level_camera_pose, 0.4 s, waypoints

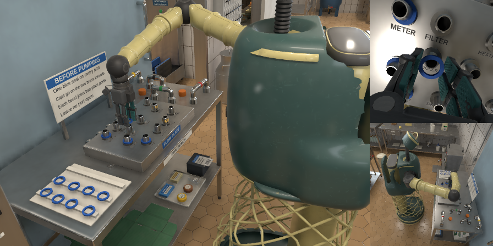R -280 639 1122, 0 100 -1, 46 1 89, 38. Base. Camera 750, -3 51 86, 100 6 0
R430660531500600499546501589038 B500500500

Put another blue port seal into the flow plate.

R430662531500600500546500589035
